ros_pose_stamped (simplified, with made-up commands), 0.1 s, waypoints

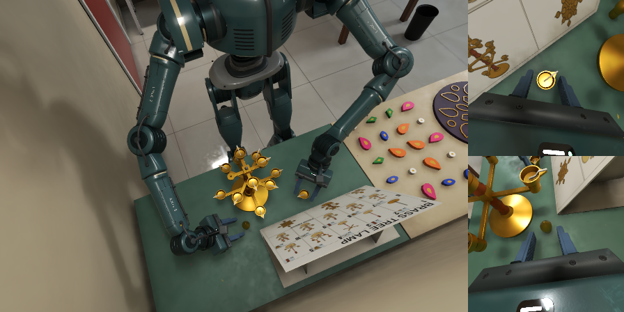R 517 -271 60, -7 70 -71, 99 10 0, 43. L 490 -3 24, 36 -42 -84, -76 -65 0, 50. Base. Camera 691 -263 913, -45 8 -89, 36 93 -9
right_pose: {position: {x: 0.5166, y: -0.2711, z: 0.0599}, orientation: {x: -0.619, y: -0.686, z: -0.257, w: 0.283}}
right_gripper: {position: 0.0427}
left_pose: {position: {x: 0.4904, y: -0.0033, z: 0.0239}, orientation: {x: 0.871, y: -0.400, z: 0.260, w: 0.120}}
left_gripper: {position: 0.0500}
base: {forward: 0.0000, left: 0.0000, turn_left: 0.000}

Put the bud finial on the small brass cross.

right_pose: {position: {x: 0.5163, y: -0.2716, z: 0.0601}, orientation: {x: -0.619, y: -0.686, z: -0.257, w: 0.283}}
left_pose: {position: {x: 0.4899, y: -0.0033, z: 0.0248}, orientation: {x: 0.870, y: -0.404, z: 0.255, w: 0.117}}
left_gripper: {position: 0.0008}
base: {forward: 0.0001, left: -0.0002, turn_left: 0.000}
